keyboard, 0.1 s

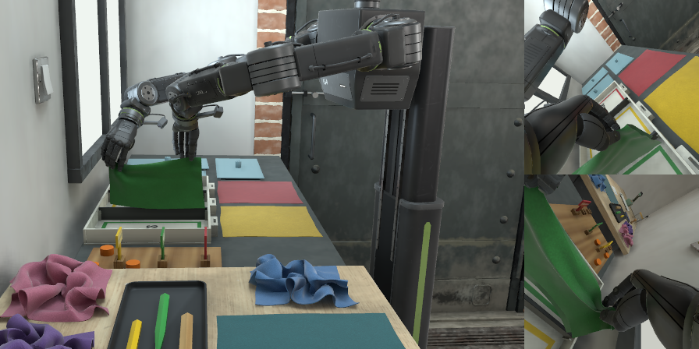R -356 346 1390, -34 94 -3, 4 -2 -100, 0, tips 13 28 104, 21 38 104, 2 37 105, -10 38 102, -23 40 91. L -170 318 1411, 0 100 2, 11 2 -99, 0, tips 13 -36 103, 18 -47 106, 4 -44 105, -11 -40 102, -23 -42 92. Base. Camera 501, 1 25 97, 100 -3 0

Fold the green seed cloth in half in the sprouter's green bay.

-
